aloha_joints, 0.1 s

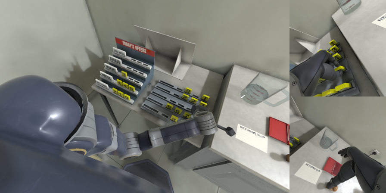R joints 60 69 -48 99 56 -97 17, 516 -339 1119, 0 0 -100, 100 0 0, 96, tips 15 -12 123, 21 106 124, 4 106 125, -13 107 122, -28 104 102. L joints -39 22 -7 84 -28 -80 50, 473 -59 854, 4 0 -100, -99 -9 -4, 1, tips 15 -34 125, 16 -56 126, 7 -44 74, -10 -41 66, -21 -40 59. Torso joints 621. Base. Head 32 56. Camera 94 36 1471, 48 30 -83, 53 -85 0
[-0.682, 0.384, -0.128, 1.467, -0.481, -1.403, 0.880, 0.01, 0.015, -0.034, 0.125, 0.016, -0.056, 0.126, 0.007, -0.044, 0.074, -0.010, -0.041, 0.066, -0.021, -0.040, 0.059, 1.039, 1.205, -0.840, 1.720, 0.975, -1.694, 0.296, 1.00, 0.015, -0.012, 0.123, 0.021, 0.106, 0.124, 0.004, 0.106, 0.125, -0.013, 0.107, 0.122, -0.028, 0.104, 0.102, 0.621, 0.000, 0.000, 0.000, 0.561, 0.970]

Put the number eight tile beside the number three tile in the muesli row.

[-0.682, 0.387, -0.128, 1.471, -0.480, -1.408, 0.877, 0.00, 0.017, -0.046, 0.120, 0.018, -0.045, 0.122, 0.007, -0.044, 0.071, -0.010, -0.041, 0.063, -0.021, -0.040, 0.056, 1.040, 1.205, -0.840, 1.720, 0.975, -1.694, 0.296, 1.00, 0.015, -0.012, 0.123, 0.021, 0.106, 0.124, 0.004, 0.106, 0.125, -0.013, 0.107, 0.122, -0.028, 0.104, 0.102, 0.621, 0.000, 0.000, -0.001, 0.559, 0.970]
